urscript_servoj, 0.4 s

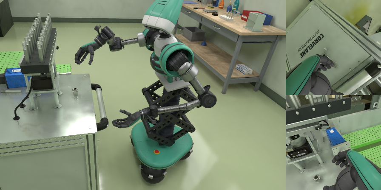R joints 85 16 -55 103 -146 93 -67, 590 70 504, 29 62 -73, 85 -52 -11, 68, tips 15 6 124, 21 88 125, 4 89 125, -12 89 122, -28 91 109. L joints -35 19 1 127 99 12 93, 421 284 241, 90 -2 44, -44 -7 90, 78, tips 15 0 125, 21 -93 125, 4 -94 125, -12 -94 122, -28 -95 107. Torso joints 167. Camera 603 1276 1041, -26 -81 -53, -96 26 8
servoj([1.4849, 0.2727, -0.9678, 1.7944, -2.5477, 1.6281, -1.1762]) # right
rq_move(75) # right
set_thumb([0.015, 0.006, 0.124]) # right
set_index([0.021, 0.088, 0.125]) # right
set_middle([0.004, 0.089, 0.125]) # right
set_ring([-0.012, 0.089, 0.122]) # right
set_little([-0.028, 0.091, 0.109]) # right
servoj([-0.6080, 0.3368, 0.0194, 2.2116, 1.7313, 0.2096, 1.6221]) # left
rq_move(48) # left
set_thumb([0.015, 0.000, 0.125]) # left
set_index([0.021, -0.093, 0.125]) # left
set_middle([0.004, -0.094, 0.125]) # left
set_ring([-0.012, -0.094, 0.122]) # left
set_little([-0.028, -0.095, 0.107]) # left
set_torso([0.167])

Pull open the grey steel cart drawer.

servoj([1.7486, 0.0415, -1.2894, 1.3628, -2.4001, 1.6241, -1.1897]) # right
rq_move(76) # right
set_thumb([0.015, 0.005, 0.124]) # right
set_ring([-0.012, 0.088, 0.122]) # right
servoj([-0.3819, 0.4324, -0.2365, 2.0172, 2.0791, 0.3726, 1.3887]) # left
set_thumb([0.015, -0.001, 0.125]) # left
set_index([0.021, -0.094, 0.125]) # left
set_middle([0.004, -0.093, 0.125]) # left
